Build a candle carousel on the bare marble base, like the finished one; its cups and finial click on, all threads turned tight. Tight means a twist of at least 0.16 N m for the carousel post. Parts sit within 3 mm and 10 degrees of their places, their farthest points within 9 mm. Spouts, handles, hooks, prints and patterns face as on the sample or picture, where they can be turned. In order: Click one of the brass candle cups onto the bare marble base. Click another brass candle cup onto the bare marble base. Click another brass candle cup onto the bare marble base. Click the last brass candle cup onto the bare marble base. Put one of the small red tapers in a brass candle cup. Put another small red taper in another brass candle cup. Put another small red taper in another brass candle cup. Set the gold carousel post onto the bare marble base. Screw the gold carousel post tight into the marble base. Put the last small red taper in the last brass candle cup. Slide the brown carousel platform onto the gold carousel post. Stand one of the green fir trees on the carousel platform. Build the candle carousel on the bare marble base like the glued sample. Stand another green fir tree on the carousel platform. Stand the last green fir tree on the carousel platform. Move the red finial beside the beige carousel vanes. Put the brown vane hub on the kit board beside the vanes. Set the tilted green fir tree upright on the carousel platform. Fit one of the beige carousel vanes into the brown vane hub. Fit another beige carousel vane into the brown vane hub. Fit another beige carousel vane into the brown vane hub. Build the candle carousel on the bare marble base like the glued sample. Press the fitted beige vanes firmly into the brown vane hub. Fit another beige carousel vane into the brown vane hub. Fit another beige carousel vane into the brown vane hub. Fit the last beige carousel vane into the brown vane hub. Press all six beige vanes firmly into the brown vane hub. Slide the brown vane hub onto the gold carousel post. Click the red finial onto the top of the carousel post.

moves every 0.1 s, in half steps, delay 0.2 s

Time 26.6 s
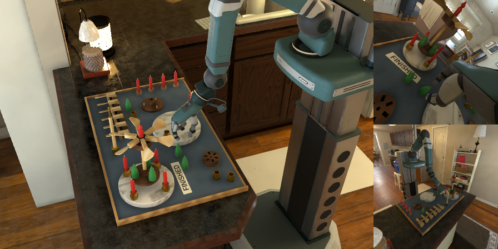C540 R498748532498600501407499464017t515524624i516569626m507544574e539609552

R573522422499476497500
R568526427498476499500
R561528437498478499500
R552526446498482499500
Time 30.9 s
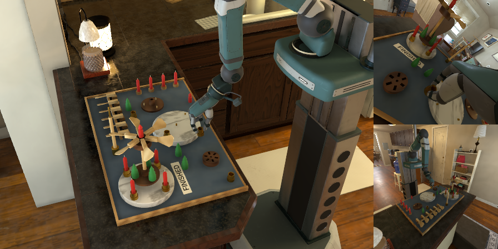C540 R510749547501600500403500476005t515532624i517561626m507544563e538608556

R485516544502512501500
R492518530500508500500
R496514516t503517495m500501499
R499510506
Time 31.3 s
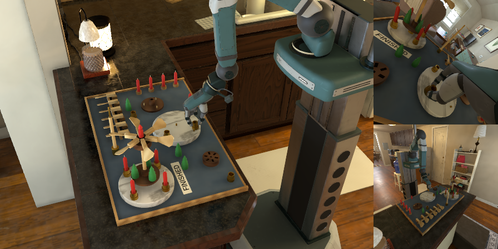C540 R506753558500600500401500487005t515532624i517561626m507544563e534611565

R499504502
hold
hold
hold
hold
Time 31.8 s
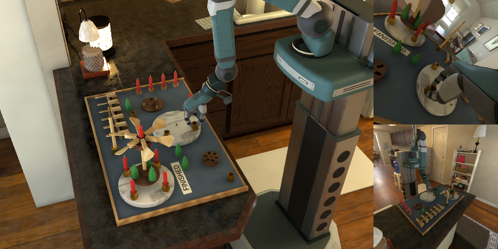C540 R506755559500600500401500488006t516532624i517561626m507545562e532614566

hold
R497502501503496504500
R497504501504494504500
R497504501503496504500t504517494
hold
R500504500
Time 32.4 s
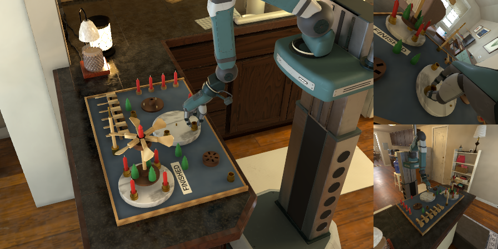C540 R506755559499600501401499486006t516532624i517561626m507545562e532615566

R500506500
R500508500
R500510500
hold
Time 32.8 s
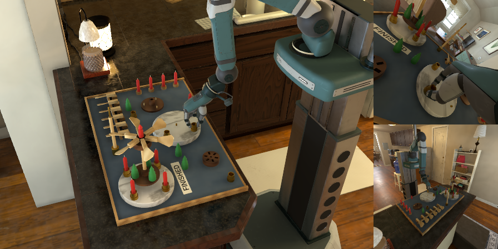C540 R505756559498600502401498485006t518532624i517561626m507545562e531616566

hold
hold
R500504500t502526490i503473488m500500501
R500510500t504536482i506464480
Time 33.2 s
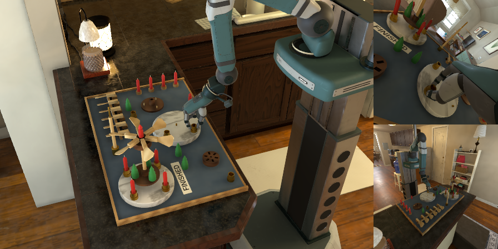C540 R505757559498600502401498485006t518532624i517561626m507545562e530617566

R500512500t504537481i506463479
R502514501
R502518501
R502520501t504536482
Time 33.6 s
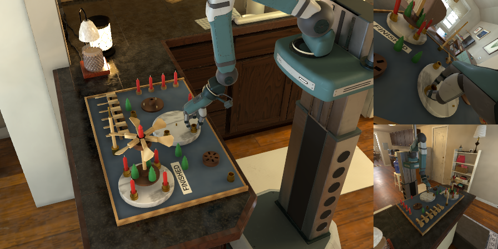C540 R505758559498600502401498485004t517533624i516560625m507545563e530618565

R502520501
hold
hold
R502522501t503540478i509459475m500500499
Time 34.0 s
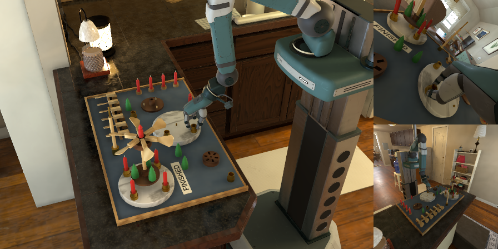C540 R505759559497600502401497485004t518533624i516560625m507545563e529619565

R502526501t504541477i510458474
Rt504542477
Ri509458474
hold
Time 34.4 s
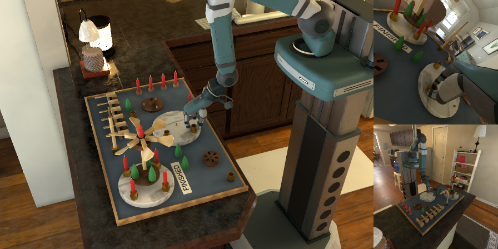C540 R505759559497600502401497485004t517533624i516560625m507545562e529619565

hold
R502516501
R502508501t503533485i507467483
R500502500t500512496i502488496
R500498500t500499500i500501500
R500496500t500497500i500503500
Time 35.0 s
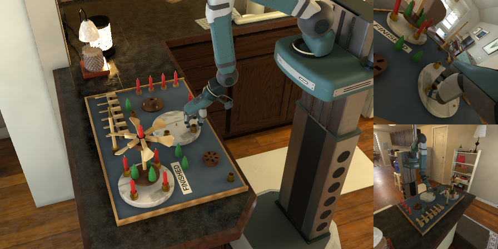C540 R505759559497600502401497485004t517533624i516560625m507545562e529619565

Rt500496500i500504500
Rt499493500i500508500m500499505
Ri500506500m500499504
R499494502t499497500i500503500m499499509
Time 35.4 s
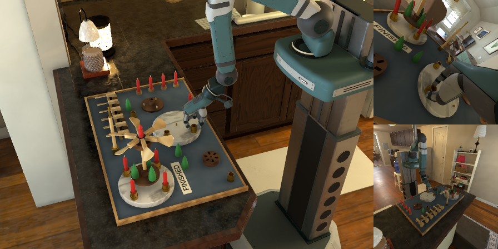C540 R505758559498600502401498485010t517529624i515563625m507545562e530618565

R500488500t499500500
R503482495500498500500m500500506
R509480487500496500500m500500502
R518486469500490500500t499500500m500500502
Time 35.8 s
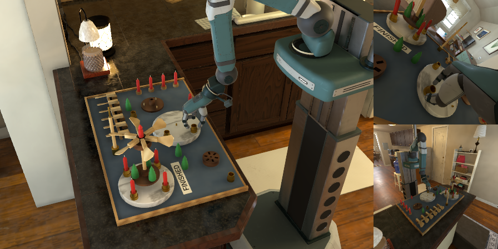C540 R505757559498600502401498485017t516524624i515569625m506543571e531617566

R528494449500484500500
R538502429500478500500
R546504413498474499500t500499500i500501500
R552504405499470497500
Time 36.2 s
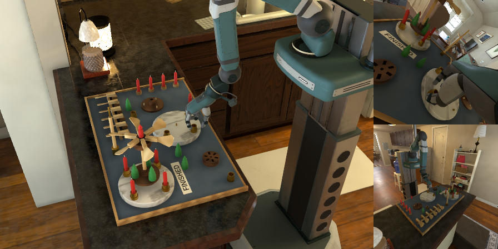C540 R509754553498600502402498478016t515525624i515569625m506543574e533614561

R554502402499470497500
R554504402498470499500
R554504402498468499500
R553504403499468497500
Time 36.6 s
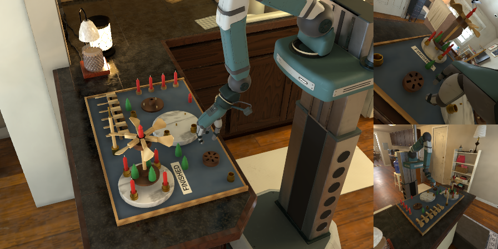C540 R519754534498600501409499459017t515524624i516570626m506543574e537614546

R551502407499472497500
R546502418498476499500
R537502431498480499500t500499500
R527508451498486499500
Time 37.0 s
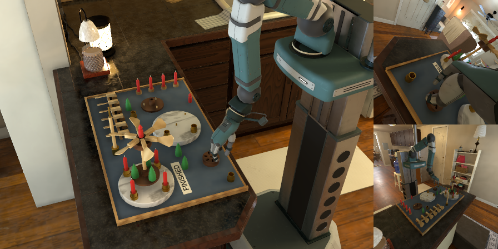C540 R530755514499600501421500439018t515524624i516570626m506543574e546615531

R518512469498492499500
R511512483
R505510494500498500500
hold
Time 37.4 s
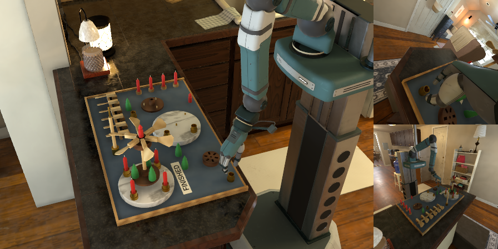C540 R535757504500600500428500431018t515523624i516570626m506543574e551616524

hold
hold
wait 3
R500504500
R500510500
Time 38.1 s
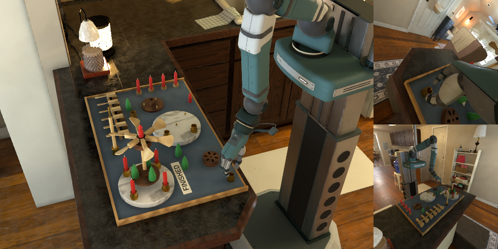C540 R536758503500600500429500430018t515523624i516570626m506543574e551617523

R500520500
R500526500t500505500i499495500
R500520500501500498500
R500512500i500494500
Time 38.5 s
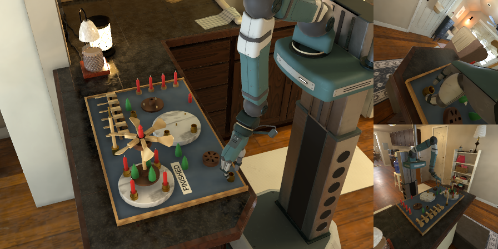C540 R536761503500600500429500430018t515523624i516570626m506543574e550620522

R500504500500500500500t500504500i501494500
Rt500504500i501494500
Ri501494500
Rt500499500i500498499
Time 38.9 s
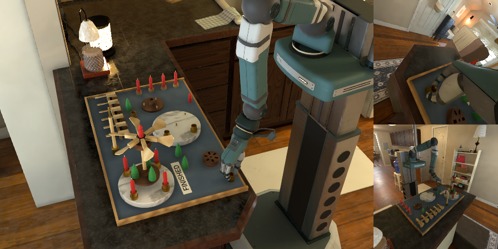C540 R536763503500600500429500430009t515529624i516563626m506543574e549623520

Rt501506498i501492497m500500499
Rt501513496i502487495m500500497
R499494502t502518494i503484494
R499484502t501517495m500500497
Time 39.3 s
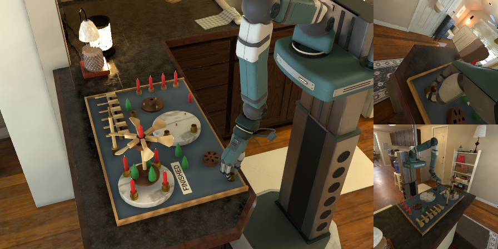C540 R536763503500600500429500430007t515530624i516560625m506543573e549623520

R496466507500502500500m500500497
R492452516500504500500m500500497
R482448536500510500500t502515495i501484494m500500497
R474454556500518500500
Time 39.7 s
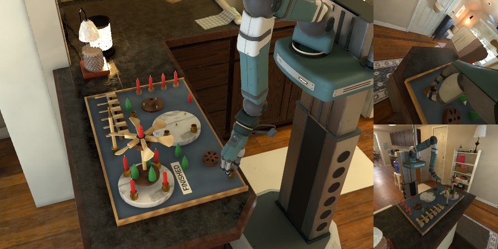C540 R535758504500600500428500431005t515531624i517560625m506544569e550619522

R463462578500526500500m500500497
R457470590500530500500
R453476597500532500500t502516495m500500497
R450480600502534501500
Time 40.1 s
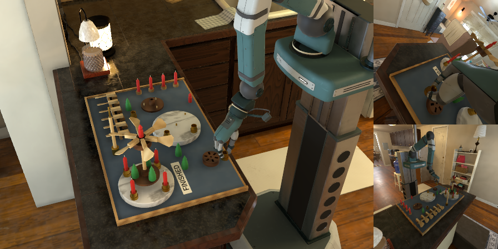C540 R530749516500600500418500442006t515531624i516560625m506544566e549609533

R450486605502534501500
R449490606502534501500m500501499
R449496606502534501500
R449502606500534500500
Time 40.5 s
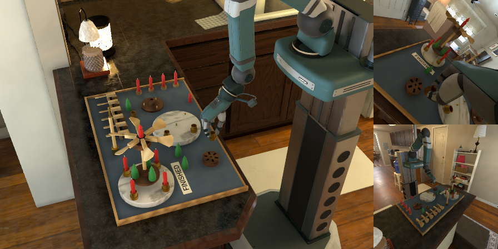C540 R520745537500600499407500464006t515531624i516560625m506544564e544605548

R450510605500534500500
R449516606502532501500
R452520605502530501500
R454522600503528499500
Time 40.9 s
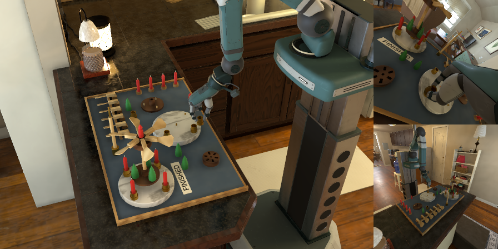C540 R509746558500600499401500488006t515531624i516560625m507545563e539605564

R460520589500524500500
R467518575502518501500
R475518555502512501500
R485520535500508500500
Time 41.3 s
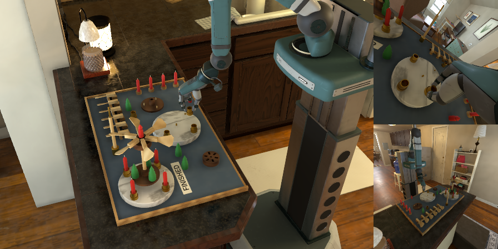C540 R500750577500600499400500507006t515531624i516560625m507545563e535609577

R493516519
R498512508
R500506504502500501500
hold
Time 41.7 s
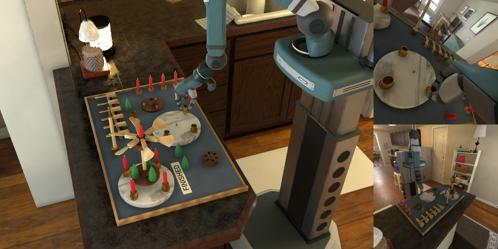C540 R497754583500600500401501512006t515531624i516560625m507545563e533613583

hold
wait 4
R498502499502498501500
R496502498502496501500
R496502498502496501500
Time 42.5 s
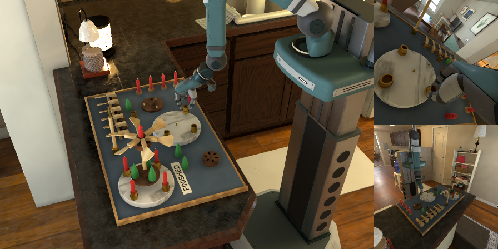C540 R497755584500600500401500512006t515531624i516560625m507545563e532614583

R498502499
R500504500
R500506500
R500508500
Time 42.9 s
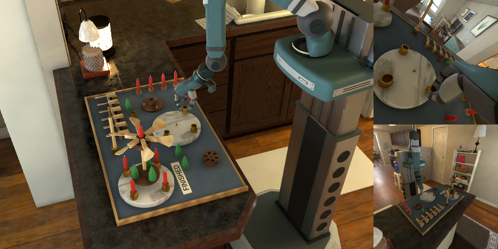C540 R497755584499600502401499510006t515531624i516560625m507545563e532615583

R500510500
hold
hold
R500500500
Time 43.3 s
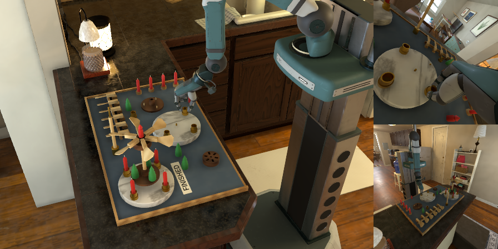C540 R497757583499600501400499510006t515531624i516560625m507545563e531617583

hold
Rt503520493i504480492
R500506500t504533485i506468484m500500501
R502512501t506541478i508461476
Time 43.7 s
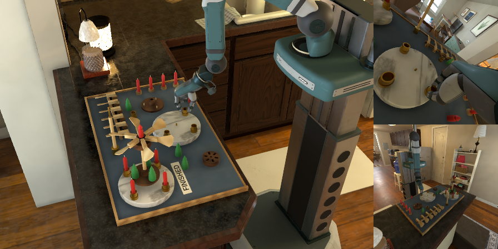C540 R497757583499600501400499510006t515531624i516560625m507545563e530617583

R502514501t507541478i507461475m500501500
R503518499i508460475
R502524501m500500499
R502528501t507540479
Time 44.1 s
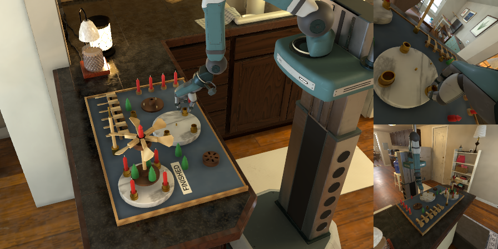C540 R497758584499600502401499510004t514532623i516559625m507545564e530618583

hold
hold
R502516501
R502508501t505532486i506468484
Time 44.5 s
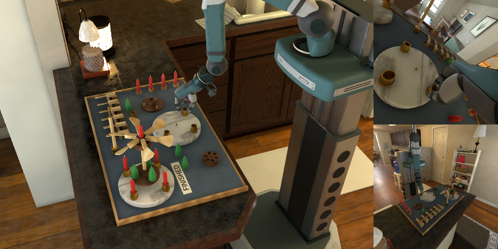C540 R497759583498600502401498510005t513532623i516559625m507545563e529619583

R500502500t502512497i502488496
R500496500t500499500i500501500
Rt500497500i499503500
R500498500500500500500t500496499i500504499
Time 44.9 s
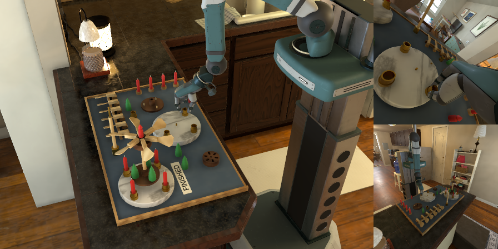C540 R497759583499600501401499510006t513531624i516559625m507545563e530618583

Rt501494500i499507500m500499505
Ri500507500m500499504
R500494500t502498501i500504501m500499507
R499488502m500500504
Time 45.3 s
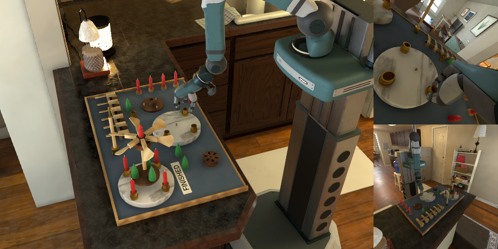C540 R497758583499600501401499510013t513527623i516564625m507544564e530618583

R495478502m500500506
R486474502497502501500m500500502
R463472502496506500500m500500502
R442474504493508501500i500501500m500500502
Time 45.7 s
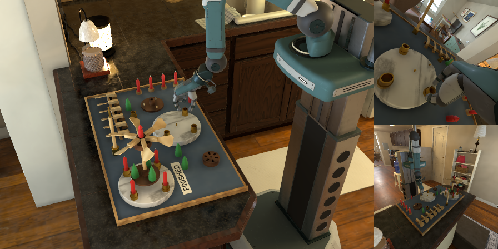C540 R496755584499600502401499510017t515524624i516569626m507543571e531615583

R421474505492510503500
R410476506490512502500t500499500
R400484508488514501500
R397498509488514501500
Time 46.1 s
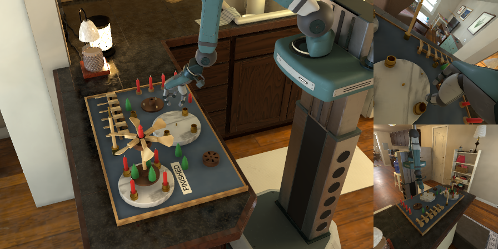C540 R485750584498600497401499516017t515525624i516569626m507543574e534612583

R400514508489514504500
R405524506489514504500
R417530505492512503500
R432530506494508504500
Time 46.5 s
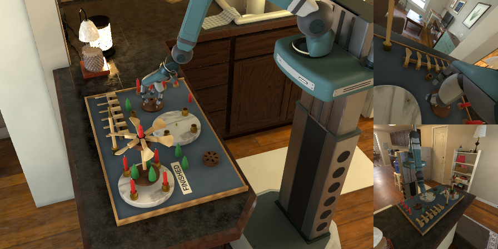C540 R463749585497599489403500526018t515524624i516570626m507543574e530617583

R453528505496506503500
R470524503496504503500
R486518502
R495512502
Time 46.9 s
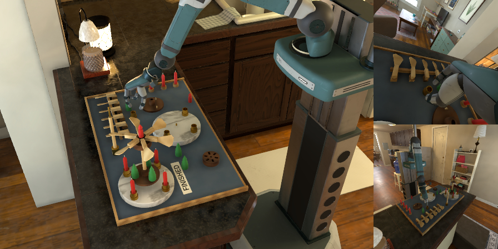C540 R448755586495599484405500532018t515524624i516570626m507543574e525628583

R499506502500500500500
hold
hold
hold
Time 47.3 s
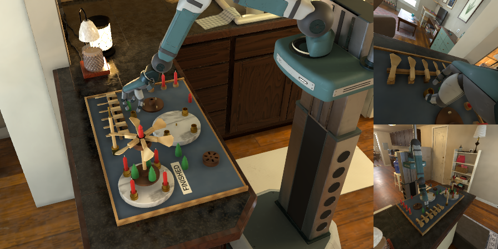C540 R446758586494598484406500533018t515524624i516570626m507543574e524632583

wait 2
R500504500
R502512501
R501520503
R500524504t500505500i499494500
R499520502
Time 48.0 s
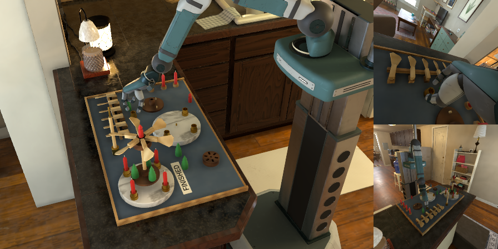C540 R447759586494598484406500533018t515524624i516570626m507543574e523633584

R500512500499502502500t500505500i500494500
R500506500t500504500i501493500
R502502501500500500500t500504500i501493500
Rt500504500i500498499
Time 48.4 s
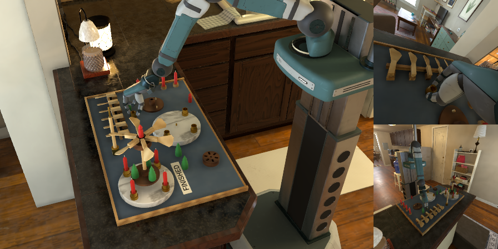C540 R446763587494598483406500534010t515528624i515565626m507543574e522636584

Rt500505499i501493498m500500499
Rt501512496i502488495m500500497
Rt502516494i503482493
R500496500i503483494m500500497
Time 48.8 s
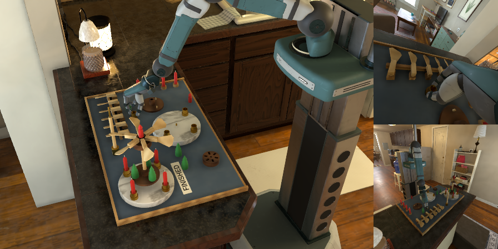C540 R447763587494598483406500534007t515530625i515561626m507543574e522636584

R500488500t502517495m500500497
R508482497m500500497
R520478492m500500497
R540476482500498500500
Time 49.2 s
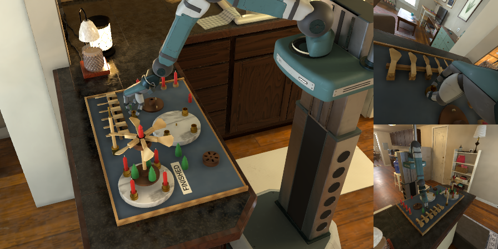C540 R447762587494598483406500534006t515531624i516560625m507544570e522635584

R560476474500496500500m500500497
R574474468500494500500
R580474466501494498500m500500497
R571478471
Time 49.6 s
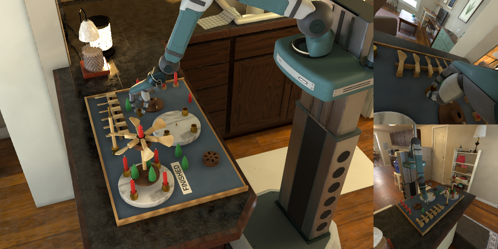C540 R455758583494598483405500533006t515531624i516560625m507544567e525627582

R557484475500496500500
R538496481m500501498
R523506489499498497500
R510510494
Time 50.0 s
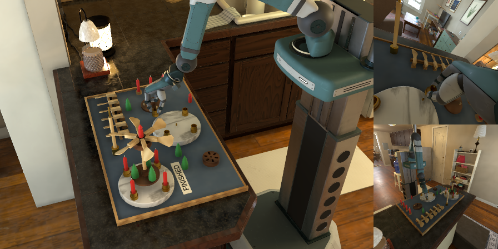C540 R470753577494598483404499529006t515531624i516560625m507544564e529618579

R504510497
hold
hold
hold
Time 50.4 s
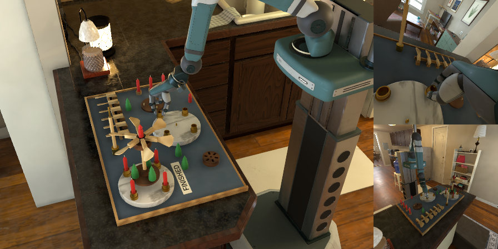C540 R473754576495598483404500528006t515531624i516560625m507545563e529619579

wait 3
R497502501501498503500
R495504502503496504500
R495504502
R497502501
